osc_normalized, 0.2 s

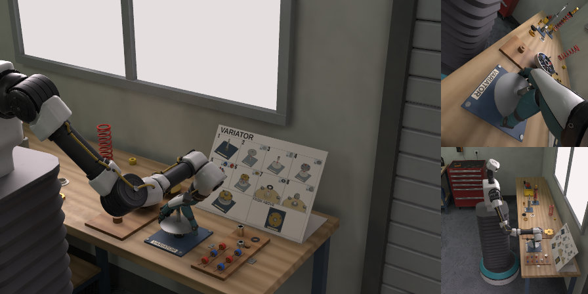R 370 -377 43, 0 0 -100, 6 100 0, 96, tips 15 -10 122, 21 116 117, 4 115 120, -13 111 119, -28 108 99. Base. Camera -1043 -1230 1028, 82 41 -40, 45 -89 0

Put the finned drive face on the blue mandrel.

[-0.002, 0.002, -0.025, 0.000, 0.000, 0.000, -1.00, 0.000, 0.000, 0.000, 0.000, 0.000, 0.000, 0.000, 0.000, 0.000, 0.000, 0.000, 0.000, 0.000, 0.000, 0.000, 0.000, 0.000, 0.000]
